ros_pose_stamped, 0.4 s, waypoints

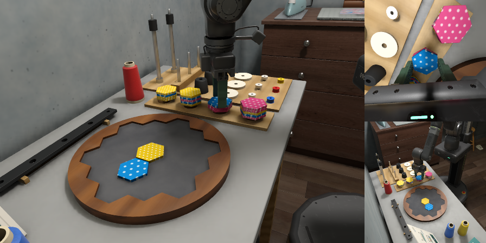R 542 9 48, 0 0 -100, -18 98 0, 54. Camera 556 608 334, 12 -85 -51, -99 -10 -7
pose: {position: {x: 0.5418, y: 0.0089, z: 0.0480}, orientation: {x: 0.088, y: -0.996, z: -0.001, w: 0.001}}
gripper: {position: 0.0542}

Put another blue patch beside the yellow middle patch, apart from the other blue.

pose: {position: {x: 0.5420, y: 0.0108, z: 0.0513}, orientation: {x: 0.088, y: -0.996, z: -0.001, w: 0.001}}
gripper: {position: 0.0498}
